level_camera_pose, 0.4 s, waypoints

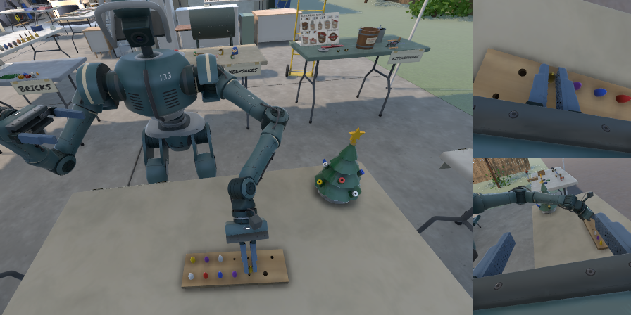R -448 289 474, 99 14 -1, -1 -3 -100, 110. L 12 604 247, 8 70 -71, -99 0 -11, 12. Base. Camera 659, -3 66 75, 100 4 0
R388572368599514499499497400110 L503651312508570429401500489012 B500500500

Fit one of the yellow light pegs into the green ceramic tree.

R388572369 L515646327518570431402517492000
